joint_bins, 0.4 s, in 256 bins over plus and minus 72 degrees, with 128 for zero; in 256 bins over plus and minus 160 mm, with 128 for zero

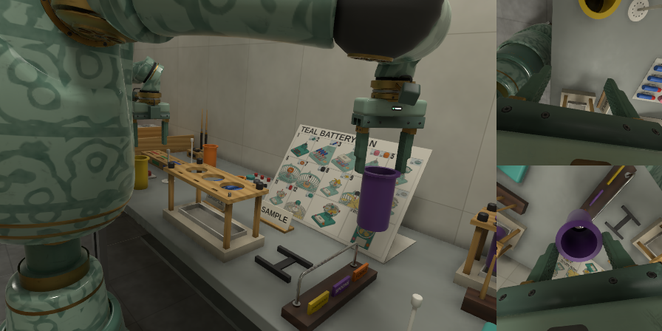R joints 83 70 -78 97 120 -110 8, 454 -431 262, 3 -3 -100, -81 59 -4, 68. L joints 55 60 -66 134 108 -116 16, 318 238 190, 0 0 -100, 100 -4 0, 82. Torso joints 407. Base. Camera -97 -669 395, 66 71 -26, 74 -66 7

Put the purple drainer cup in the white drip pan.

142 121 120 154 139 118 183 147 111 151 139 117 117 154 67 191 127 128 128 128
